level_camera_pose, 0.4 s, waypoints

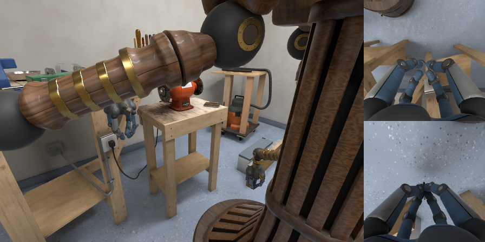R 518 933 969, 0 100 0, -70 0 71, 0, tips 0 -9 179, 11 -1 180, 0 10 180, -11 1 180. L -267 353 693, 0 100 0, -16 0 -99, 20, tips 0 20 179, 20 0 179, 0 -20 179, -19 0 179. Base. Camera 1123, 0 39 92, 100 1 0
R630733492500600500430500571000t500500500i500500500m500500500r500500500 L433588423500600500484500401020t500500500i500500500m500500500r500500500 B500500500

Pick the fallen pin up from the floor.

R630710492t500506497i491501495m501491495r510499495 L433565423500600500484500401020
